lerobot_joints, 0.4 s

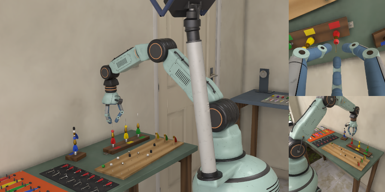R joints 0 35 73 0 64 -45, 580 1 166, 0 1 -100, 71 70 0, 25, tips 0 -20 146, 18 10 146, -17 10 146. Torso joints 265. Base. Camera -676 1250 679, 62 -75 -22, -77 -63 -2
{"j1.pos": 0.0, "j2.pos": 34.7, "j3.pos": 73.4, "j4.pos": 0.4, "j5.pos": 63.8, "j6.pos": -44.9, "grip.pos": 17, "thumb_x.pos": 0.0, "thumb_y.pos": -20.3, "thumb_z.pos": 146.1, "index_x.pos": 17.6, "index_y.pos": 9.9, "index_z.pos": 146.3, "middle_x.pos": -17.4, "middle_y.pos": 10.5, "middle_z.pos": 146.2, "t1.pos": 265.1, "forward.pos": 0.0, "left.pos": 0.0, "turn_left.pos": 0.0}

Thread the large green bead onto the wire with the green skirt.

{"j1.pos": -6.3, "j2.pos": 28.7, "j3.pos": 83.3, "j4.pos": -0.6, "j5.pos": 59.8, "j6.pos": -35.0, "grip.pos": 17, "thumb_x.pos": 0.0, "thumb_y.pos": -20.4, "thumb_z.pos": 146.1, "index_x.pos": 18.1, "index_y.pos": 9.9, "index_z.pos": 146.3, "middle_x.pos": -16.9, "middle_y.pos": 10.0, "middle_z.pos": 146.2, "t1.pos": 265.1, "forward.pos": -0.1, "left.pos": 0.0, "turn_left.pos": 0.0}
